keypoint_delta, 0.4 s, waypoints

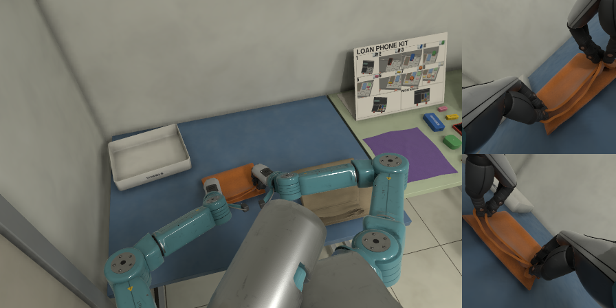R 42 937 687, -13 96 24, -45 -28 85, 0, tips 15 36 125, 21 53 126, 5 49 126. L -109 938 637, -7 96 26, 26 27 -92, 0, tips 15 -39 125, 21 -49 125, 4 -50 126. Base. Camera 1781, -4 75 66, 100 6 0

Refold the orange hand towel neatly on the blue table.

R503507495502501497502501497t502520493i499486495m500493496 L499507496500500495500500496t502477491i499516493m501508496
